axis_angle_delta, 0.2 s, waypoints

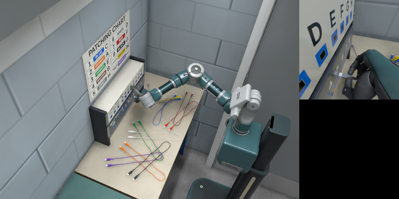R 672 -147 105, 55 -7 -83, -6 -100 5, 0, tips 18 35 105, 18 56 108, 7 45 63, -10 43 56, -22 42 51. Base. Camera 166 935 1345, 25 -65 -72, -92 -40 4

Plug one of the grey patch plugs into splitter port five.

position: 0.3 0.0 0.0; thumb: 0.1 0.6 -0.3; index: 0.1 -0.6 -0.4; middle: 0.0 0.0 0.0; ring: 0.0 0.0 0.0; little: 0.1 -0.1 0.1
base: 0.0 0.0 0.0
